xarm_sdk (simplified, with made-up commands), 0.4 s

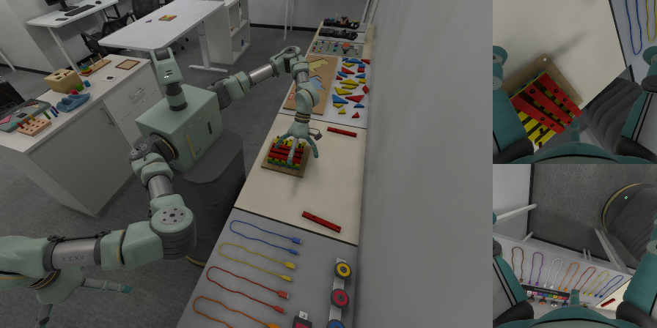R 165 -586 197, 0 0 -100, 0 100 0, 142, tips 0 -108 127, 96 55 129, -96 55 129. L 435 159 125, 5 -46 -89, 12 -88 46, 142, tips 0 101 134, 88 -50 134, -86 -50 135. Base. Camera 621 -488 838, -36 55 -75, 87 49 -5
right.set_servo_cartesian([165.0, -586.5, 197.3, 179.9, -0.1, 180.0])
right.set_gripper_position(850)
right.move_thumb(0.0, -108.1, 127.4)
right.move_index(95.7, 55.2, 128.7)
right.move_middle(-95.7, 55.2, 128.7)
left.set_servo_cartesian([435.0, 159.5, 125.4, 152.3, 0.5, 7.4])
left.set_gripper_position(850)
left.move_thumb(0.0, 101.1, 133.7)
left.move_index(87.5, -50.4, 134.3)
left.move_middle(-86.4, -50.0, 134.5)
base.move(0.0, 0.0, 0.0)

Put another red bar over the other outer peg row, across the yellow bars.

right.set_servo_cartesian([165.0, -586.9, 197.1, 179.9, -0.1, 180.0])
right.move_thumb(0.0, -108.8, 126.7)
right.move_index(95.9, 55.4, 128.4)
right.move_middle(-95.9, 55.4, 128.4)
left.set_servo_cartesian([513.0, 83.0, 127.2, 151.2, 0.3, 4.5])
left.move_thumb(0.0, 101.0, 134.3)
left.move_index(88.2, -50.6, 134.1)
left.move_middle(-88.0, -50.4, 133.4)
base.move(0.0, -0.1, 0.0)
